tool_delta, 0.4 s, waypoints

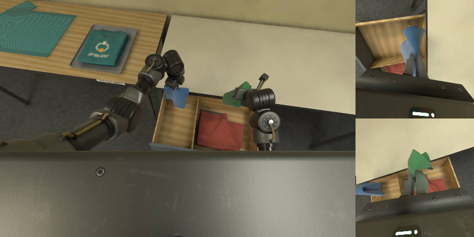R 307 624 410, 8 77 63, 97 8 -22, 7. L -8 684 493, 5 99 13, 49 -14 86, 8. Base. Head 0 66. Camera 996, 0 91 41, 100 0 0

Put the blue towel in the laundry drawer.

R512499488505512477498 L494514506497502481497 E501500
